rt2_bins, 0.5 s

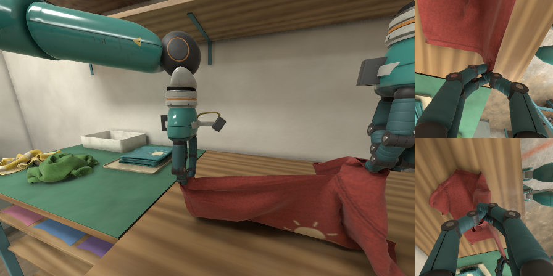R 438 -152 211, -1 0 -100, -97 25 1, 0, tips 0 -5 144, 12 -4 143, -12 5 146. L 440 155 133, -1 0 -100, -98 -20 1, 0, tips 0 6 143, 12 0 145, -12 3 143. Base. Head 18 14. Camera 197 28 288, 92 29 -24, 30 -95 0

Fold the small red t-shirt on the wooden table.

0 152 128 147 128 128 128 255 128 128 128 128 128 128 128 128 128 153 129 153 128 128 125 255 128 128 128 128 128 128 128 128 128 128 128 128 128 128
